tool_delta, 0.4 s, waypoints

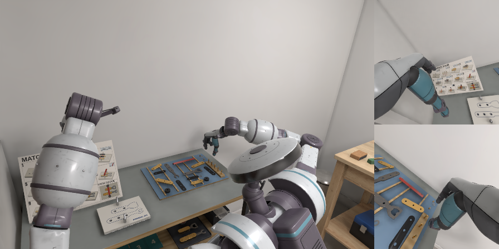R 168 770 1381, -5 99 10, -61 -11 78, 36, tips 22 17 154, 22 93 155, 8 54 93. L -367 434 793, -11 97 23, 71 24 -67, 119, tips 22 14 152, 30 -130 154, 6 -130 154. Base. Camera 884, 1 40 92, 100 -3 0

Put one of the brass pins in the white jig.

R500496530500504470477t500516500i501486500m500500500 L500500500 B500500500
